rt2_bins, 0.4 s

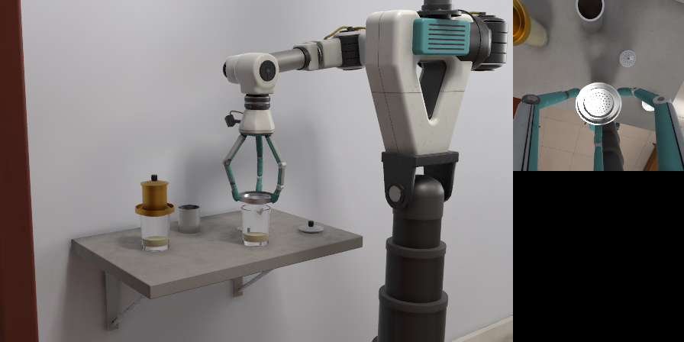R 344 172 119, 0 0 -100, -19 -98 0, 84, tips 0 -47 199, 42 24 199, -43 25 199. Camera -896 1000 446, 82 -55 -18, -55 -83 1

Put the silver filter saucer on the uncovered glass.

0 129 128 127 128 128 128 155 128 128 128 128 128 128 128 128 128
